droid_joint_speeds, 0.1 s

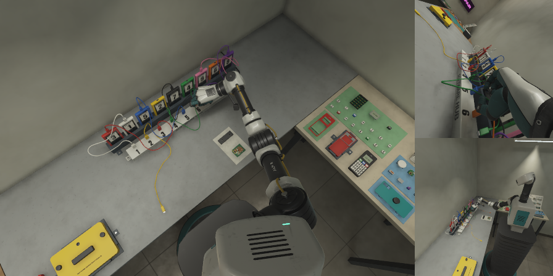R joints 41 28 55 86 -84 -93, 592 -292 99, 36 38 -85, 21 86 47, 8, tips 18 30 106, 18 64 107, 6 43 74, -10 40 66, -22 39 60. Torso joints 423. Base. Camera 100 37 1143, 29 -24 -93, -62 -78 1

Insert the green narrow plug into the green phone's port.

[0.10, -0.08, -0.26, -0.07, 0.02, -0.16, 0.91, 0.000, 0.000, 0.000, 0.000, 0.000, 0.000, 0.000, 0.000, 0.000, 0.000, 0.000, 0.000, 0.000, 0.000, 0.000, 0.000, 0.000, 0.000, 0.00]
